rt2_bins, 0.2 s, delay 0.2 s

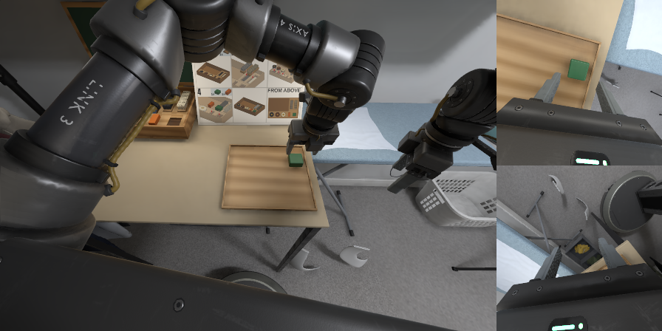R 430 -300 1022, 0 0 -100, -91 41 0, 70. L 513 -82 985, 26 4 -97, 16 -99 0, 68. Base. Head 10 52. Camera 123 12 1380, 61 11 -79, 18 -98 0

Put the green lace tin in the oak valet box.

0 128 128 128 128 128 128 92 131 129 113 128 128 127 97 128 128 128 128 128
